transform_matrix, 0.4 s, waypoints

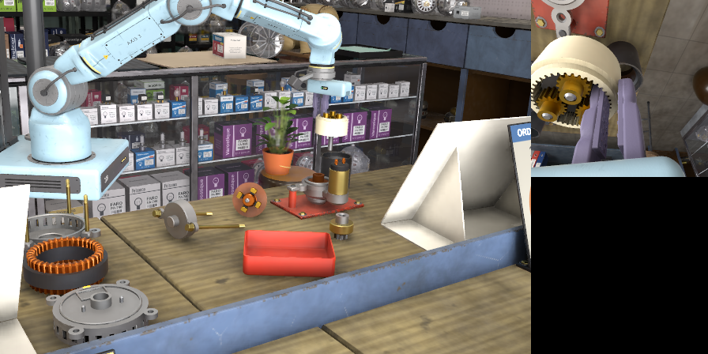R 707 10 206, -1 0 -100, -84 55 1, 9. Base. Camera 615 -1601 527, -2 96 -29, 100 3 3
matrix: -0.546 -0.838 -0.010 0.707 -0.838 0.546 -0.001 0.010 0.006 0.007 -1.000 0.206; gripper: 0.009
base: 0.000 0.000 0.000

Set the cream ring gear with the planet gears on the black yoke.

matrix: -0.199 -0.980 -0.003 0.724 -0.980 0.199 -0.003 0.074 0.004 0.002 -1.000 0.194; gripper: 0.000
